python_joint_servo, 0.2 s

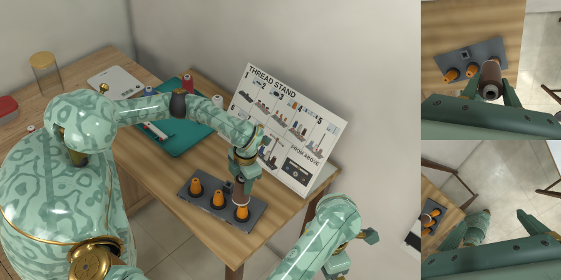R joints 119 50 -88 77 -136 143 153, 530 -356 325, 0 0 -100, 0 -100 0, 110. L joints 89 12 -72 85 129 -134 -49, 502 28 167, -1 0 -100, 20 -98 -1, 45. Torso joints 310. Base. Camera 168 -726 1236, 20 65 -73, 96 -29 0
right.servo_j([2.082, 0.865, -1.544, 1.339, -2.377, 2.488, 2.673])
right.gripper.move(0.110)
left.servo_j([1.547, 0.210, -1.250, 1.483, 2.244, -2.334, -0.854])
left.gripper.move(0.045)
torso.move(0.310)
base.move(0.000, 0.000, 0.000)

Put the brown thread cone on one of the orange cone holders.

left.servo_j([1.527, 0.171, -1.245, 1.447, 2.197, -2.324, -0.878])
left.gripper.move(0.035)
